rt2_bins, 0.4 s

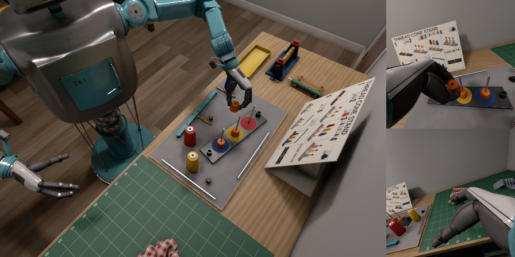R 448 -205 209, 10 86 -50, 99 -12 0, 96, tips 15 -12 123, 21 106 124, 4 106 125. L 520 397 165, 24 -39 -89, -86 -52 0, 25, tips 15 -28 124, 20 -68 125, 4 -68 125. Base. Camera 878 -73 860, -44 33 -84, 59 81 1

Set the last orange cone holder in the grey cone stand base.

0 128 128 128 128 128 128 0 128 128 128 128 128 128 128 128 128 152 178 137 129 128 133 229 127 129 128 128 128 128 128 128 128 128 128 128
